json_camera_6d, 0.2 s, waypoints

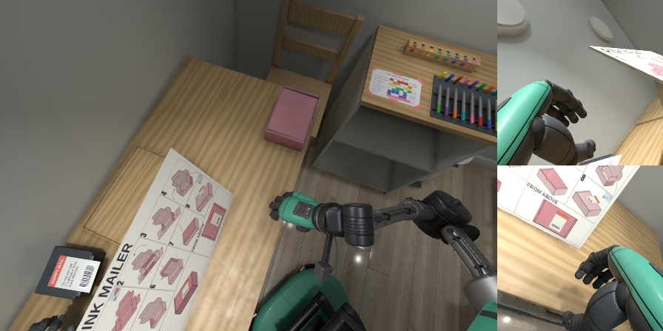R 105 149 609, 3 40 91, -87 -44 23, 48, tips 15 15 124, 21 78 125, 4 78 125, -13 78 121, -28 81 109. L -393 344 489, -4 -60 80, 8 80 60, 32, tips 15 -23 124, 21 -70 125, 4 -70 125, -12 -71 122, -27 -73 109. Base. Camera 1570, 2 -37 -93
{"right": {"position": [0.105, 0.149, 0.609], "rotation": [-0.494, 0.801, -0.337, -0.869, -0.441, 0.225], "gripper": 0.048, "thumb": [0.015, 0.015, 0.124], "index": [0.021, 0.078, 0.125], "middle": [0.004, 0.078, 0.125], "ring": [-0.013, 0.078, 0.121], "little": [-0.028, 0.081, 0.109]}, "left": {"position": [-0.393, 0.344, 0.489], "rotation": [0.996, -0.088, -0.020, 0.082, 0.798, 0.598], "gripper": 0.032, "thumb": [0.015, -0.023, 0.124], "index": [0.021, -0.070, 0.125], "middle": [0.004, -0.070, 0.125], "ring": [-0.012, -0.071, 0.122], "little": [-0.027, -0.073, 0.109]}, "base": [0.000, 0.000, 0.000]}

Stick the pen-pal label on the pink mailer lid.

{"right": {"position": [0.105, 0.149, 0.609], "rotation": [-0.494, 0.801, -0.338, -0.869, -0.441, 0.226], "gripper": 0.048, "thumb": [0.015, 0.015, 0.124], "index": [0.021, 0.079, 0.125], "middle": [0.004, 0.079, 0.125], "ring": [-0.013, 0.078, 0.121], "little": [-0.028, 0.081, 0.109]}, "left": {"position": [-0.402, 0.315, 0.503], "rotation": [0.998, -0.042, 0.040, 0.006, 0.764, 0.645], "gripper": 0.033, "thumb": [0.015, -0.022, 0.124], "index": [0.021, -0.071, 0.125], "middle": [0.004, -0.071, 0.125], "ring": [-0.012, -0.071, 0.122], "little": [-0.027, -0.073, 0.109]}, "base": [0.000, 0.000, 0.000]}
